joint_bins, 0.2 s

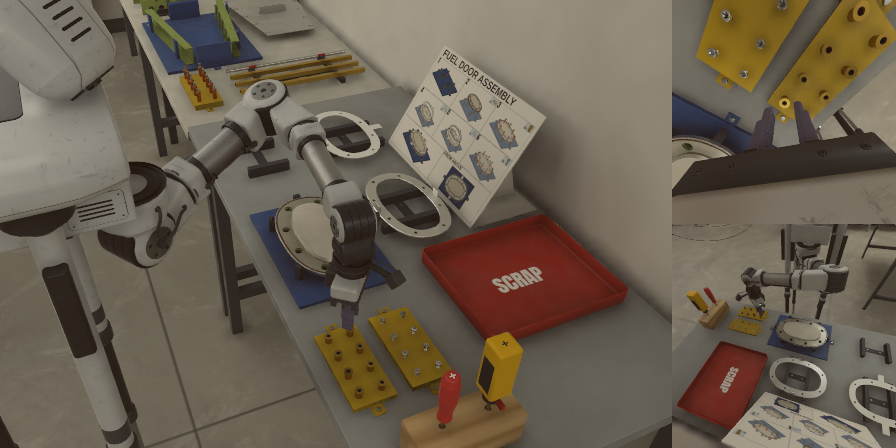R joints -33 107 87 126 75 83 -52, 566 -202 911, 0 0 -100, -65 -76 0, 28. Torso joints 588. Base. Camera 191 -951 1788, 33 71 -62, 91 -41 1

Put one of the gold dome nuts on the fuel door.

129 125 134 129 134 125 127 65 128 128 128 128
